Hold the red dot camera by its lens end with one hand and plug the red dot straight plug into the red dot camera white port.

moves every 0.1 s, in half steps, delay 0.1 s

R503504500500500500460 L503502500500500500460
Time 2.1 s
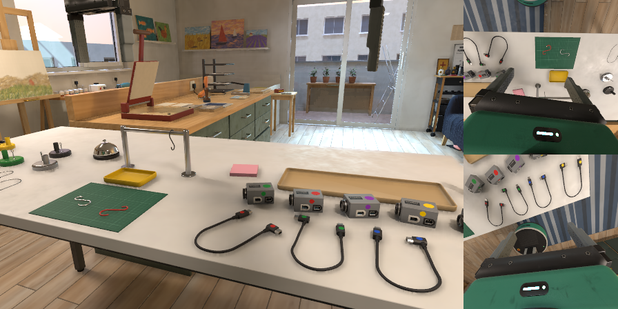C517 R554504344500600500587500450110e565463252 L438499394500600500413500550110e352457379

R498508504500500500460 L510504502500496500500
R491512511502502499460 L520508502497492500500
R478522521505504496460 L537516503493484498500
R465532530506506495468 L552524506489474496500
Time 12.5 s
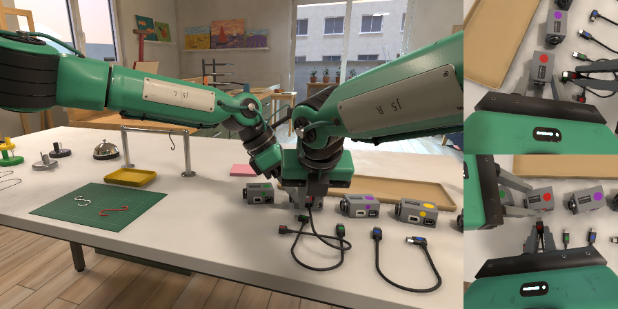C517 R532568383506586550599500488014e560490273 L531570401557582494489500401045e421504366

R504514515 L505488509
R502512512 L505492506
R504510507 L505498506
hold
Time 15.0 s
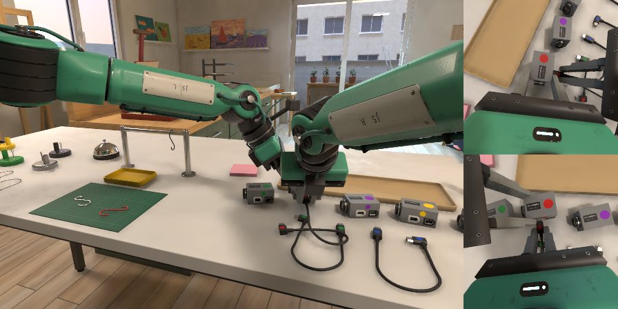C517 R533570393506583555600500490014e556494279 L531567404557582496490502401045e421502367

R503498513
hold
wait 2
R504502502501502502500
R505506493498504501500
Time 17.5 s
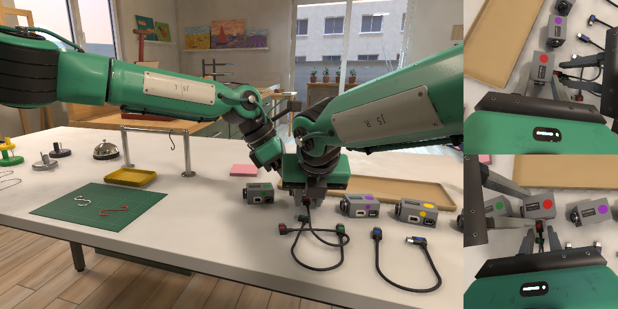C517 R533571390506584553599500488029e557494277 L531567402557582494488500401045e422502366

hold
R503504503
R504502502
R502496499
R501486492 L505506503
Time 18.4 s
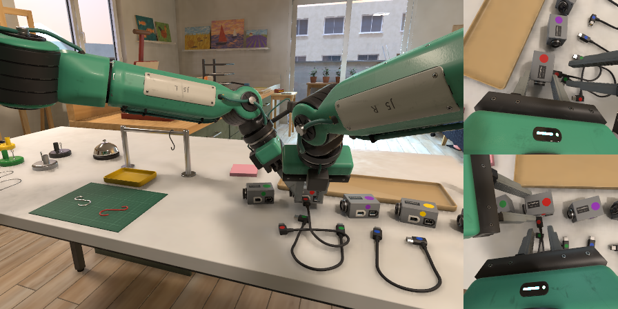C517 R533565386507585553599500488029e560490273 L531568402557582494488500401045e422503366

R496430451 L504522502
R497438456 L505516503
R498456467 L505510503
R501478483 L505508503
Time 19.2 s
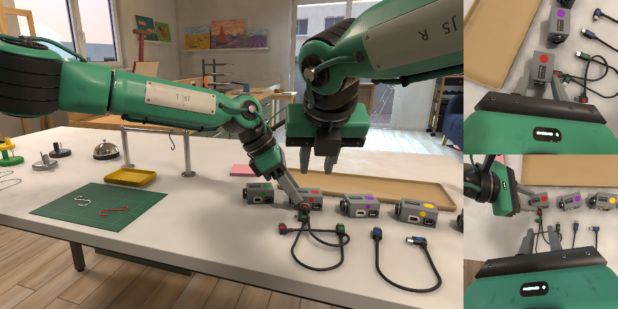C517 R531547373507585553599500488029e565481261 L531572402557582494489500401045e423506365

L505504503500502500521
hold
hold
hold
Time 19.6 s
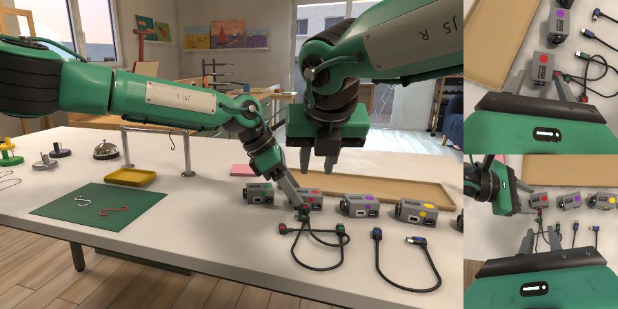C517 R531547373507585553599500488029e565481261 L531572402557582493488500401066e423506365

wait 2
L501500504
L498494504
L494480505
L488466505
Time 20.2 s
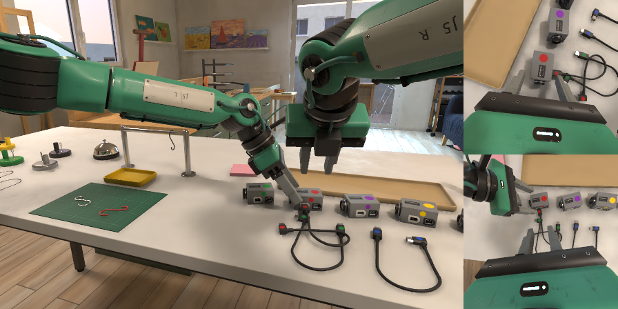C517 R531547373507585553599500488029e565481261 L530570402557582493488500401066e422505366

L484446506
L481432506
L478420505
L475418505
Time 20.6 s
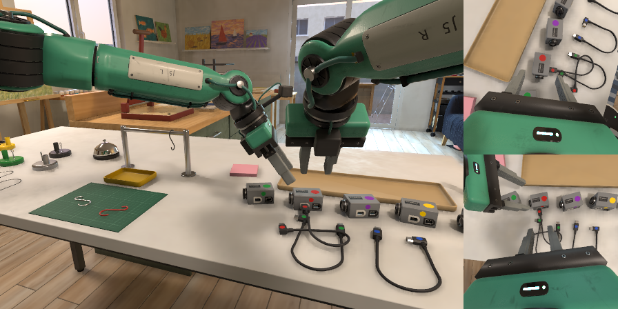C517 R531547373507585553599500488029e565481261 L526557403557582493488501401066e415497371

L481428506
L488448505
L494472502
L500492503
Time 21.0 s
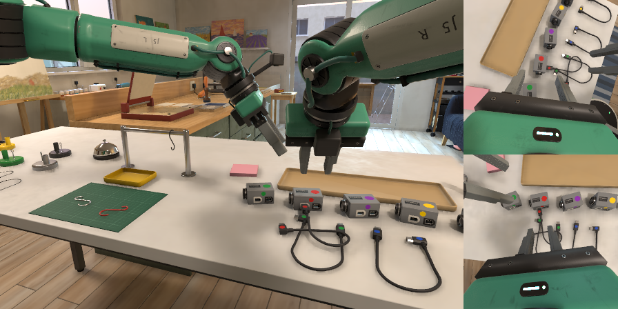C517 R531546373507585553599500488029e565481261 L522543403557582493488501401066e408486375

hold
hold
hold
hold
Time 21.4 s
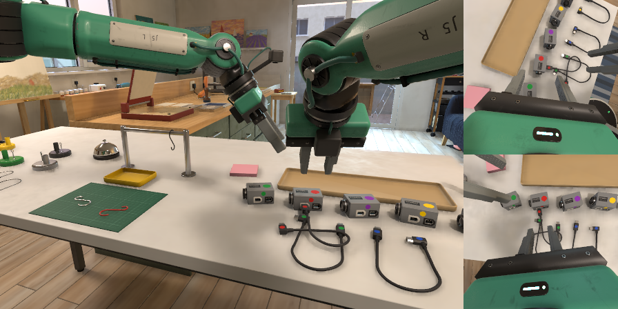C517 R531547373507585553599500488029e565481261 L522542403557582493488500401066e407486375

hold
hold
hold
hold
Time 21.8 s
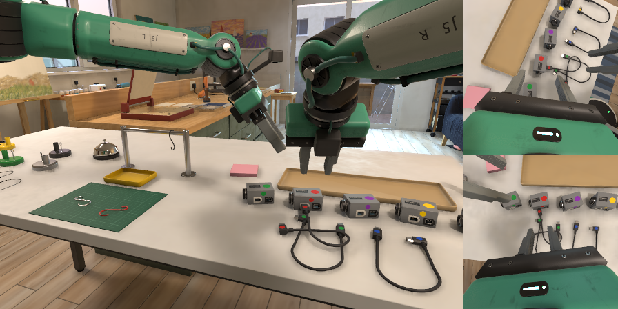C517 R531547373507585553599500488029e565481261 L521543403557582493488500401066e407486375

done
